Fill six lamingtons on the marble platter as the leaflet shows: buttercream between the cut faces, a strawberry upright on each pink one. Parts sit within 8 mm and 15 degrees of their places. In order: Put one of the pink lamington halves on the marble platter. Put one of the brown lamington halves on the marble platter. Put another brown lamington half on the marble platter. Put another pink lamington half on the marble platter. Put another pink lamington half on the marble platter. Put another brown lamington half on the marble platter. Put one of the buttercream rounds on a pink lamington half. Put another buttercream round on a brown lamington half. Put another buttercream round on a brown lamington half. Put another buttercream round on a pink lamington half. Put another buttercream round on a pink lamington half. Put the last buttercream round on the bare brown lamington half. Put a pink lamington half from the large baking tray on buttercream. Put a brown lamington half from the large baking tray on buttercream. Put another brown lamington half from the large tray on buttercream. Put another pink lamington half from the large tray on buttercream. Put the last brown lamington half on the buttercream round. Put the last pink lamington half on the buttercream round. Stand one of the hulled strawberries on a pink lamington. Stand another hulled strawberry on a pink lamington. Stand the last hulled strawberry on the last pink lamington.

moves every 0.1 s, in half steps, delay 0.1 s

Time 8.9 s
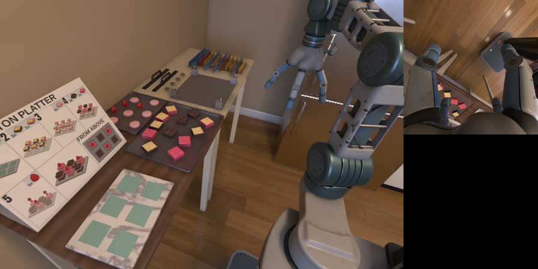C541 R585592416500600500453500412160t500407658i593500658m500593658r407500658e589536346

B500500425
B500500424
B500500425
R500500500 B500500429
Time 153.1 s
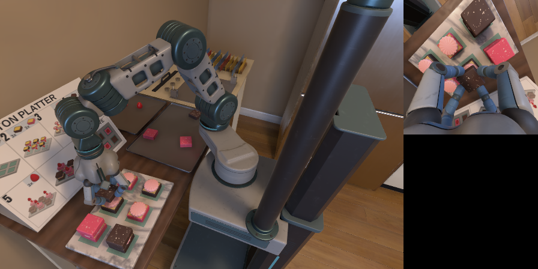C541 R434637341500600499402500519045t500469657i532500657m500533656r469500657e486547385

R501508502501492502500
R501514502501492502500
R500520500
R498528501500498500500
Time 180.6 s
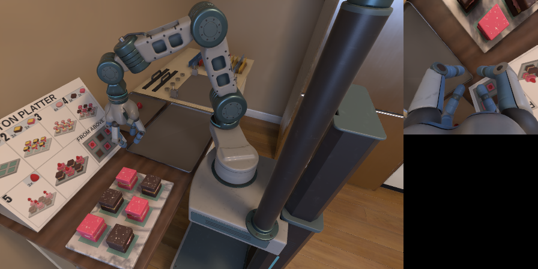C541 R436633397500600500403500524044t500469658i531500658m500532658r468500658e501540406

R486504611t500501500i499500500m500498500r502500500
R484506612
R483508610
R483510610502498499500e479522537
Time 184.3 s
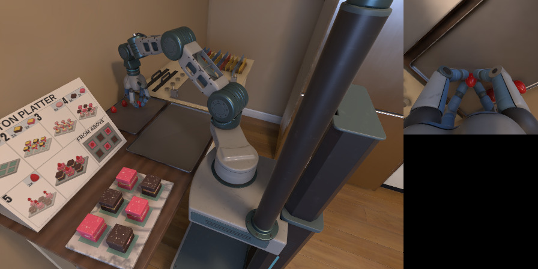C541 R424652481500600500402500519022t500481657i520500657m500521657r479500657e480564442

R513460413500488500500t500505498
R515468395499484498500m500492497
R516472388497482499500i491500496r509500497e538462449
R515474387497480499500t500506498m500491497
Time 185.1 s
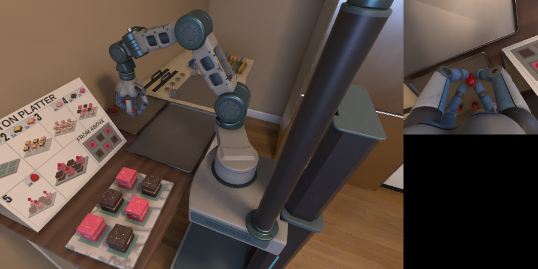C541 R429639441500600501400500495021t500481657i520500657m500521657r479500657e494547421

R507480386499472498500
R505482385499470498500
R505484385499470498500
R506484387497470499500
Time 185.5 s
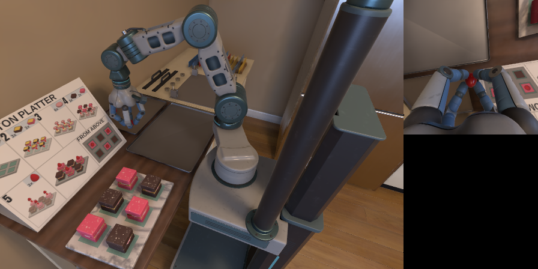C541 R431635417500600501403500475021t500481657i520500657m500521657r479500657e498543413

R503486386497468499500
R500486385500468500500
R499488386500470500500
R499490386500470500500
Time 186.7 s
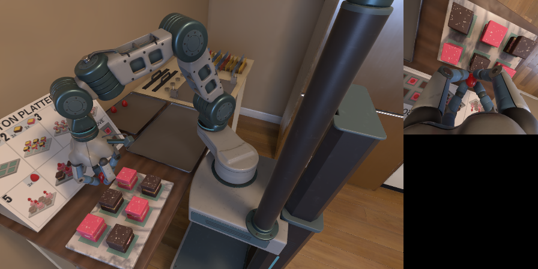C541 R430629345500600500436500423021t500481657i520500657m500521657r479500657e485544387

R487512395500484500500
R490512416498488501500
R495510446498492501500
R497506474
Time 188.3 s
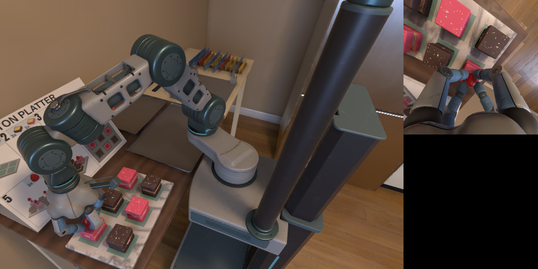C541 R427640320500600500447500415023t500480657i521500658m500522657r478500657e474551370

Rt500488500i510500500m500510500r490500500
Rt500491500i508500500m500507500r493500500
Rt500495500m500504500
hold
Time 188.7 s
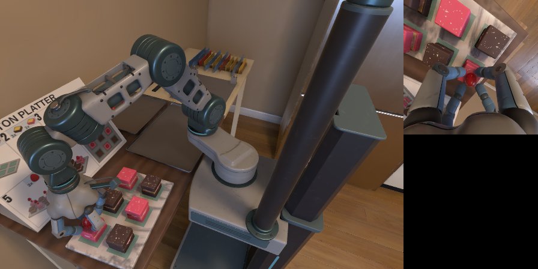C541 R427640320500600500447500415041t500470658i529500658m500530657r470500657e474551369

R500494500
R500484500e505502504
R501468506e508496510
R502448520e513488520
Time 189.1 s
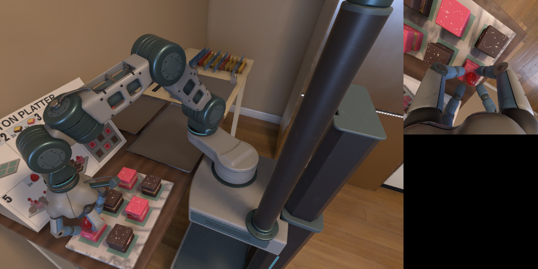C541 R427638320500600500447500415042t500469657i531500658m500531657r469500657e474551370

R501442543
R502450574500502500500
R504462598500504500500t500498500i501500500m500501500r499500500
R505472607502504499500
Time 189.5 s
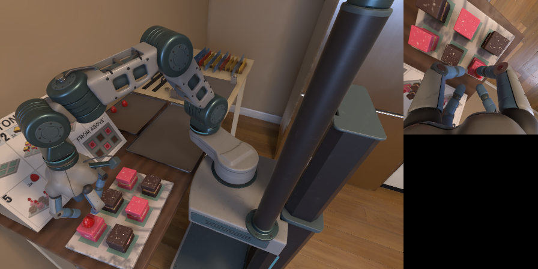C541 R427628329500600500446499416042t500469657i531500658m500531657r469500657e479547377

R503482608501506497500t500499500
R501488609501506497500m500501500r499500500
R501490609500506500500
R501492609500506500500
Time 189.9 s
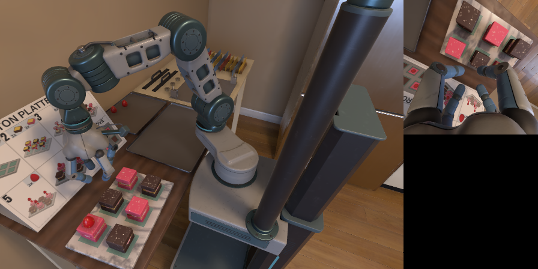C541 R428624351500600499443500418045t500468657i532500658m500532657r468500657e487543390

R501496609502508499500
R500500610502508499500
R500500610502508499500
R499500608500508500500
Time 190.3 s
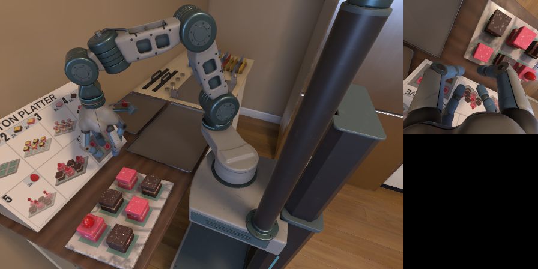C541 R428623374500600499439500421045t500468657i532500658m500532658r468500657e494541400

R497504609500510500500
R495506610503510501500
R494506609503510501500
R494506609500512500500e498514533
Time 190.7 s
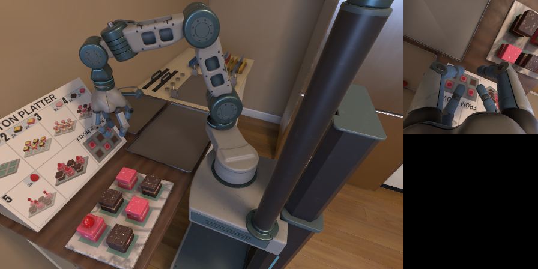C541 R428623398500600499434500425045t500468657i532500658m500532658r468500657e497540407

R492508610500512500500
R492510610503512501500
R489512607503512501500
R488514605500514500500
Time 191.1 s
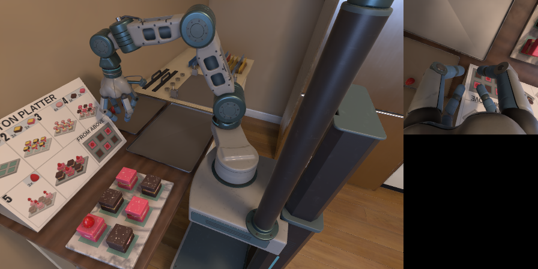C541 R426625421500600499428500431045t500468657i532500658m500532658r468500657e496543414

R487516608500514500500
R484518607503514501500
R479520606503516501500
R475522603501516502500
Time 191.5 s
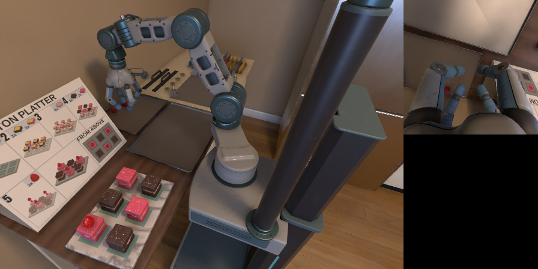C541 R423628443501600499422500438045t500468657i532500658m500532658r468500657e490547422

R472524602501516502500
R469528600503518501500e452554550
R462532597503518501500e445562549
R456540593503518501500
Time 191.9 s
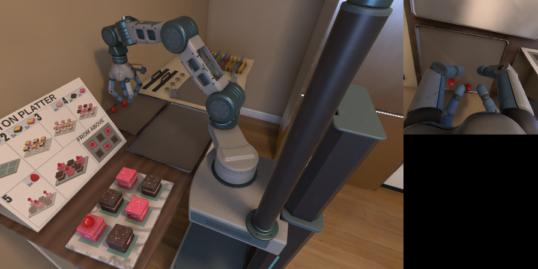C541 R418633465501600499415500448045t500468657i532500658m500532658r468500657e480556433

R451544580501516502500
R450544562501512502500
R461536540503508501500
R474526519
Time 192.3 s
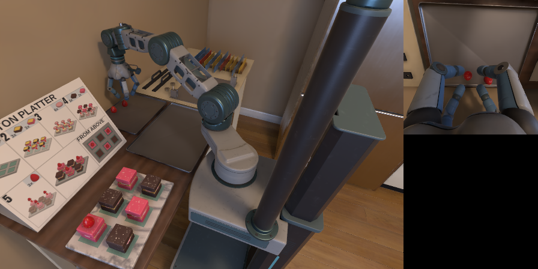C541 R409642483501600499409500458045t500468657i532500658m500532658r468500657e467571442

R487514505
R494504501
hold
hold
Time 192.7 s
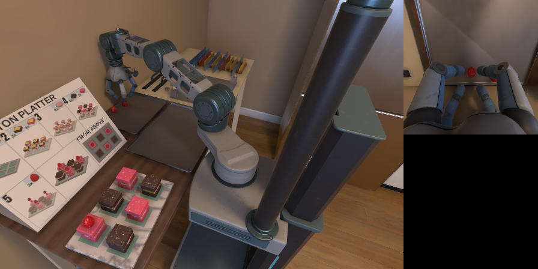C541 R405645485501600500409500460045t500468657i532500658m500532658r468500657e463577443

hold
R502518499501502502500
R501536497
R501546497
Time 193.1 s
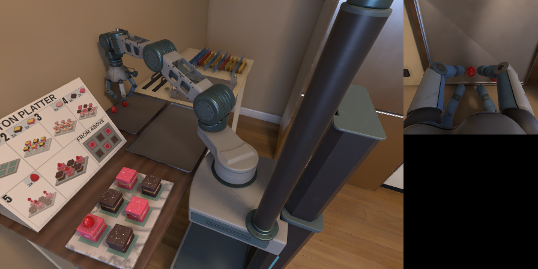C541 R405647485500600500408500460045t500468657i532500658m500532658r468500657e463576442

R500546500t500505500i495500500m500495500r505500500
R500532500
R500514500t500505500i495500500m500495500r505500500
Rt500505500i495500500m500495500r505500500
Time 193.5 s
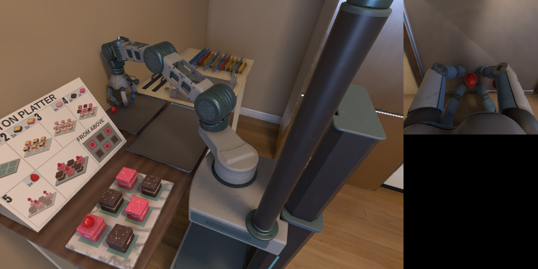C541 R405655485500600500408500460038t500472657i529500658m500529658r471500657e463579443

Rt500505500i495500500m500495500r505500500
Rt500505500i495500500m500495500r505500500
Rt500505500i495500500m500495500r505500500
Rt500505500i495500500m500495500r505500500
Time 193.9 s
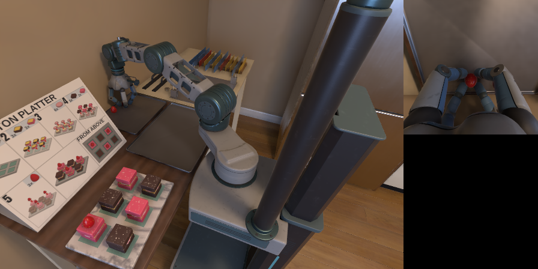C541 R405656485500600500408500460027t500477658i523500658m500524658r476500657e463579443

Rt500501500i494500500m500499500r501500500
Rt500503499i495500498m500495498r505500498
Rt500506496i491500495m500490495r509500495
Rt500506497i493500496m500491496
R500494500t500504498i494500497m500493497r507500497
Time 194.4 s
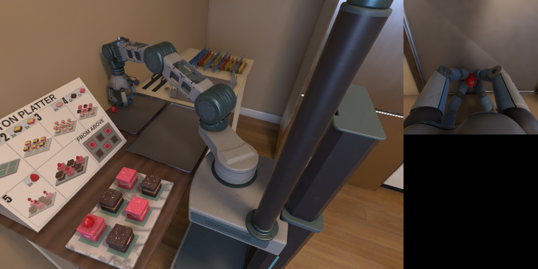C541 R405656485500600500408500460022t500480657i520500658m500521658r479500657e463579443

R500484500i494500497
R504468491m500493497
R511452478
R522446453500496500500
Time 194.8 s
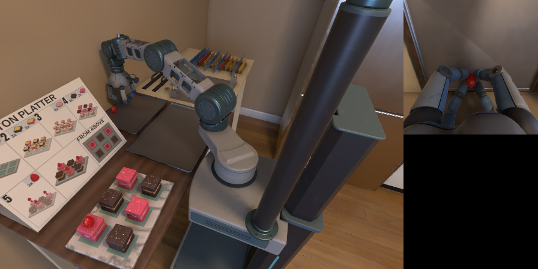C541 R406651484500600500408500460022t500480657i520500657m500521658r479500657e464577443

R537454427500494500500r507500497e557432466
R545464408498492501500t500504498i493500496m500492496
R548470402497492499500t500505498i492500496m500491496r509500496
R547476399497490499500
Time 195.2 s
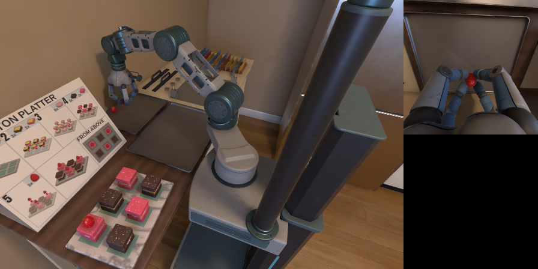C541 R413642468499600501410499456022t500480657i520500657m500521657r479500657e474563436

R545478395499488498500
R546480397499488498500
R543482396497486499500
R542486394497486499500
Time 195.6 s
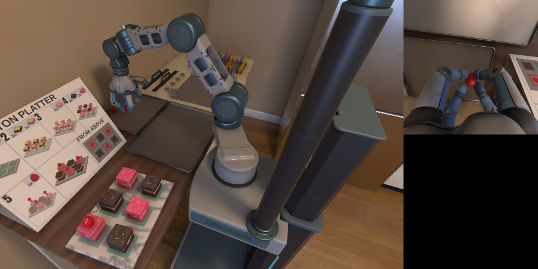C541 R423638447499600501414500449022t500480657i520500657m500521657r479500657e487551425

R542486394499486498500
R540486395499486498500
R537488394498484497500
R536490393496484497500
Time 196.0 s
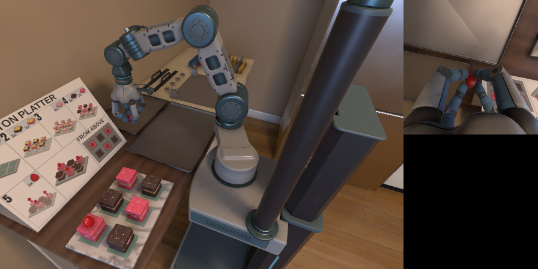C541 R432635425499600501420499440022t500480657i520500657m500521657r479500657e498544416

R534490392497484499500
R534490392499484498500
R533492390499484498500
R530494389499484498500
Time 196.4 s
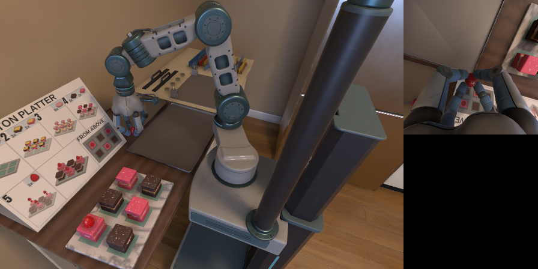C541 R439633402499600500427500431022t500480657i520500657m500521657r479500657e505540409

R529492392499486498500
R529494392499486498500
R528496390497486499500e500504475
R526496390497486499500
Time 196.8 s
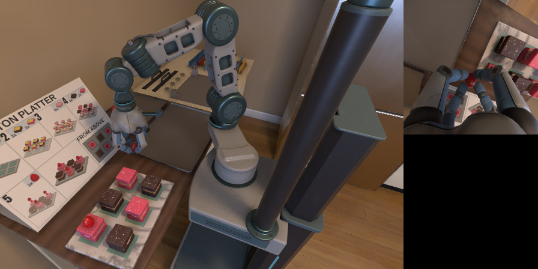C541 R445632379499600500435500424022t500480657i520500657m500521657r479500657e507538405

R527496391500488500500
R523500389500488500500
R521502390497488499500
R520502393497490499500
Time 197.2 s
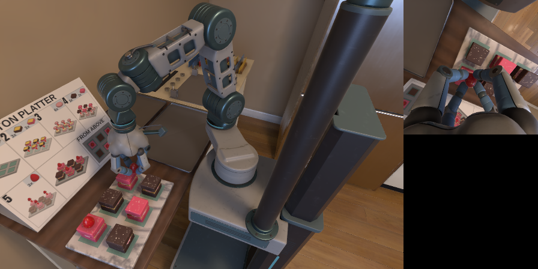C541 R451631356499600501442500419022t500480657i520500657m500521657r479500657e505539398

R518504396499492498500
R515506416500494500500
R511504446498496501500
R506502474
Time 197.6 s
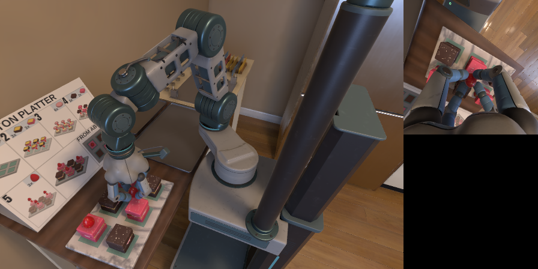C541 R454632337500600501446500416022t500480657i520500657m500521657r479500657e498540389

hold
hold
hold
hold
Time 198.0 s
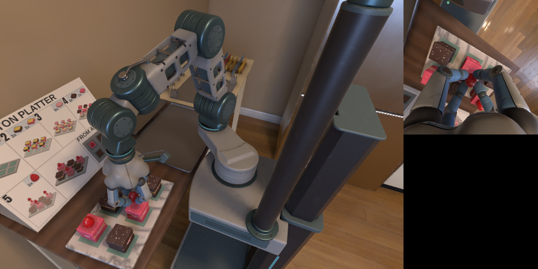C541 R455632334500600500447499415022t500480657i520500657m500521657r479500657e497541387

hold
R501514502
R503526501502498499500
R503534501
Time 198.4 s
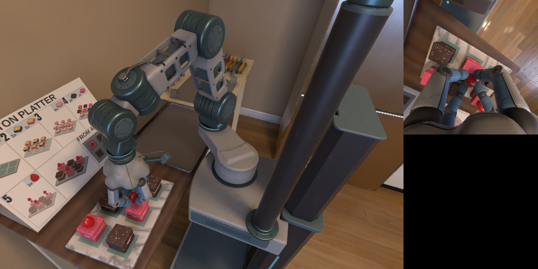C541 R455634335500600500447500415022t500480657i520500657m500521657r479500657e497541387

R502534499t500504499i494500498m499493497r507500497
R501522502t500501499i498500499m500498499r502500499
R501510502t500499500i501500500m500501500r499500500
R500504500t500497500i503500500m500503500r497500500
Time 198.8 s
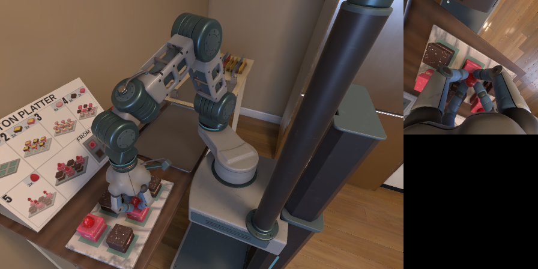C541 R455640335500600500447500415023t500480657i521500657m500522657r478500657e495542385

Rt500495500i505500500m500505500r495500500
Rt500490500i509500500m500509500r491500500
Rt500492500i507500500m500507500r494500500
Rm500504500
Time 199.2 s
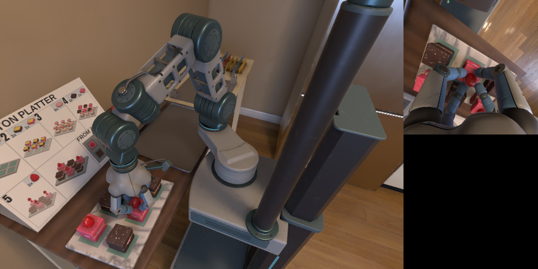C541 R455640335500600500447500415037t500472657i527500657m500528658r472500657e495542385

Rt500499500
R500494500i501500500
R500482500
R499466507
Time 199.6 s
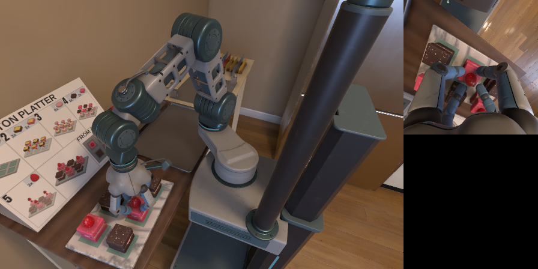C541 R455639335500600500447500415042t500469657i530500657m500530658r470500657e495542385

R503448521500502500500
R504446548500504500500
R504456580500506500500
R502472602500508500500t500499500i501500500m500501500r499500500
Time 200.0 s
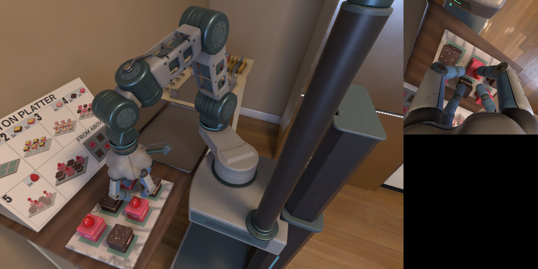C541 R456629342500600500446500416042t500469657i530500657m500530658r470500657e500539391

R501484612500510500500
R499492613501510502500
R493498611501512502500
R489502612501512502500
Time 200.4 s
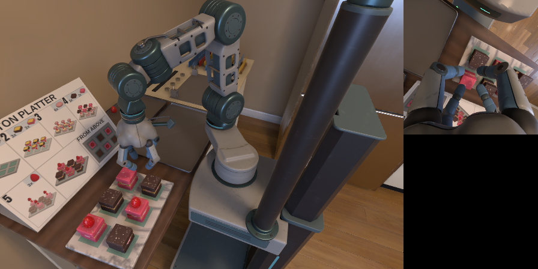C541 R455626365499600499440499420044t500469657i531500657m500531658r469500657e511537403

R483504610501514502500
R479506610501516502500
R476510609501516502500
R471512608502516503500
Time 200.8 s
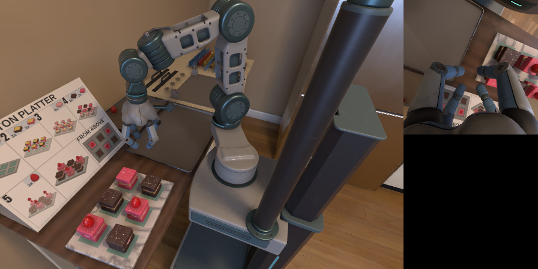C541 R452627388498600499432498427044t500469657i531500657m500531658r469500657e518536408

R465512606502516503500
R462514604502516503500
R457516604502516503500e467518518
R451516601502516503500
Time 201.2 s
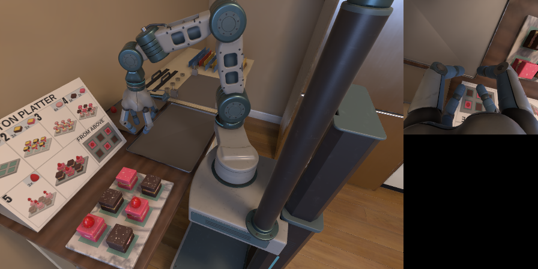C541 R444630411496600500424496435044t500469657i531500657m500531658r469500657e515537411

R450516599502516503500
R441518595502516503500
R437520592502516503500
R435520589503516505500
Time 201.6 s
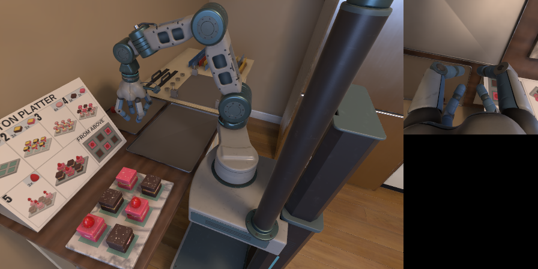C541 R433634432495600500417496444044t500469657i531500657m500531658r469500657e504542416

R431522586503514505500
R428522584502512503500
R424522581502512503500
R420524579502512503500
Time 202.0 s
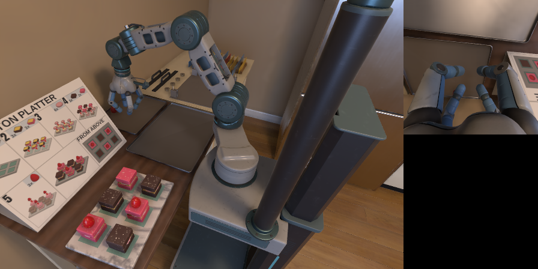C541 R419638450493600501412495452044t500469657i531500657m500531658r469500657e490549424

R417524574502510503500
R421524567502508503500e427564534
R428522556502506503500
R445518542502506503500
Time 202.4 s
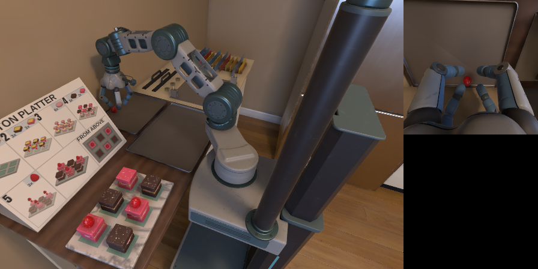C541 R403643466492600502409494458044t500469657i531500657m500531658r469500657e474561432

R463510523
R480504509
hold
hold
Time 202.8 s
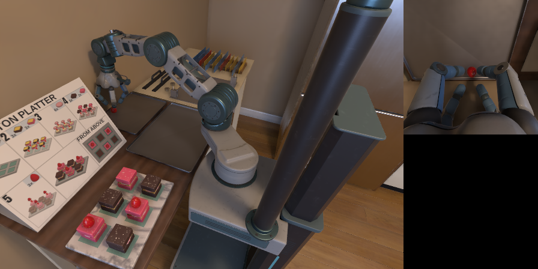C541 R397645471491600503408493460044t500469657i531500657m500531658r469500657e466568435

R498500497
hold
hold
hold
R498518497502500499500
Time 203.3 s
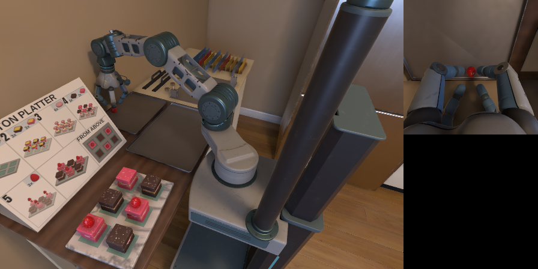C541 R397645470491600503409493460044t500469657i531500657m500531658r469500657e466568435

R500536496
R500548496
R500546500t500505500i495500500m500495500r505500500
R502532499
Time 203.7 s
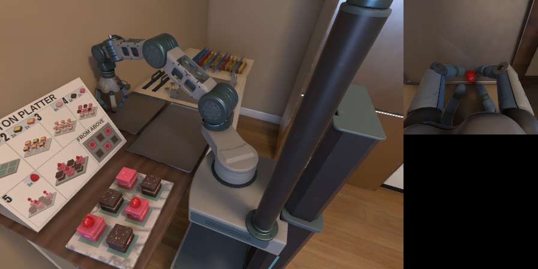C541 R397651470491600504408493460044t500469657i531500657m500531658r469500657e465570435

R500514500t500505500i495500500m500495500r505500500
Rt500505500i495500500m500495500r505500500
R500500500t500505500i495500500m500495500r505500500
Rt500505500i495500500m500495500r505500500
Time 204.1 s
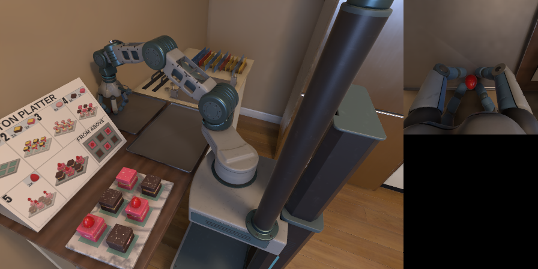C541 R397656470491600504408493460032t500474657i526500657m500526658r474500658e464571435

Rt500505500i495500500m500495500r505500500
Rt500505500i495500500m500497500r505500500
Rt500502499i497500498m500496498r503500498
Rt500504497i493500496m500491496r508500496
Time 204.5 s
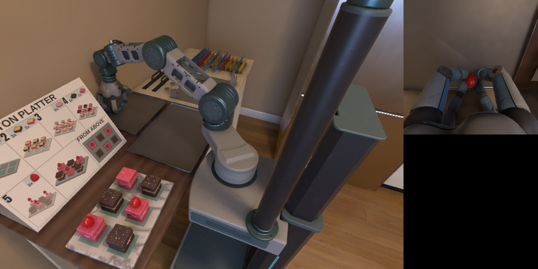C541 R397656470491600504408493460024t500479658i522500658m500522658r478500659e464571435

Rt500505497i490500495m500489495r510500495
Ri491500496
Rm500491496
hold
R500494500
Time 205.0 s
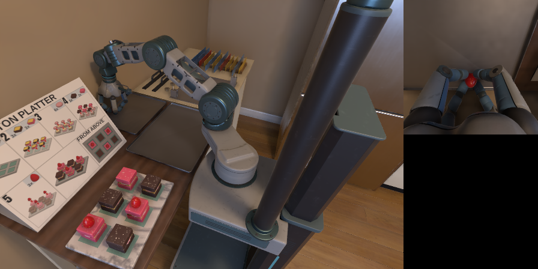C541 R397656470491600504408493460022t500480657i521500657m500521658r479500657e464571435

R500482500
R508470493500498500500
R525458484
R550456466
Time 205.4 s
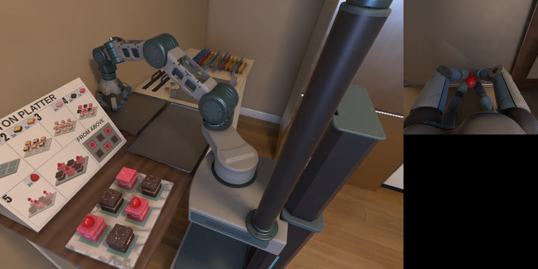C541 R398651469491600504409493459022t500480657i521500657m500521658r479500657e465569435

R570460449500498500500e573440475
R580468435500496500500e584440469
R584472428499496498500
R580476421499494498500
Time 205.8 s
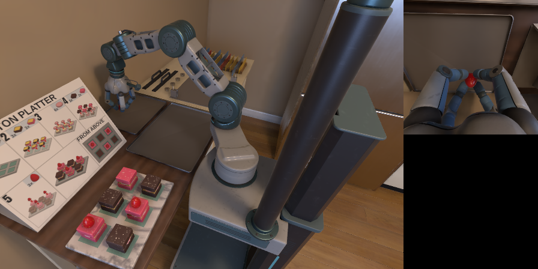C541 R412644458490599504410493458022t500480657i521500657m500521658r479500657e480557430

R575478417497494499500
R573478413497494499500
R567478410498494497500
R559480405498494497500
